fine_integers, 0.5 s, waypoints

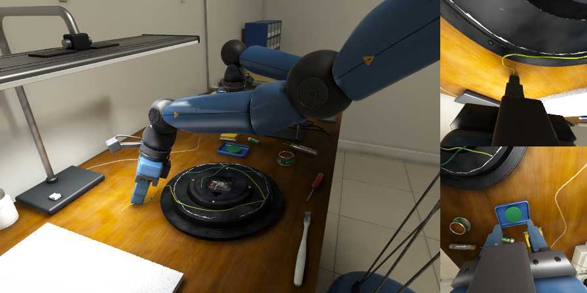R 611 -135 88, 0 0 -100, 100 -1 0, 53. L 724 205 20, 33 24 -91, -58 81 0, 0. Camera 319 601 428, 37 -81 -46, -91 -41 -2
61094,-13549,8822,-22312,-22104,2,5347,72369,20548,1998,-8350,26085,1796,0

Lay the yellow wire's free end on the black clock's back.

61094,-13537,8834,-22312,-22106,1,5347,71443,21077,5798,-9194,25728,1854,44
